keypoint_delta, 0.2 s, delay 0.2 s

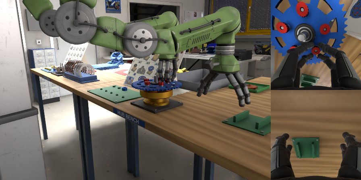R 293 222 731, 0 100 0, -60 0 80, 126, tips 19 -81 143, 18 80 143, -18 81 143, -18 -81 143. L 145 206 1008, -1 100 0, 56 1 83, 9, tips 19 13 146, 18 -12 147, -18 -14 147, -18 13 146. Base. Camera 1183, -1 25 97, 100 3 0

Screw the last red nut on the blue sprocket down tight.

R499500500t500499500i500501500m500500500r500500500 L499498501474501506530501491t500499500i500499500m500500500r500500500 B500500500
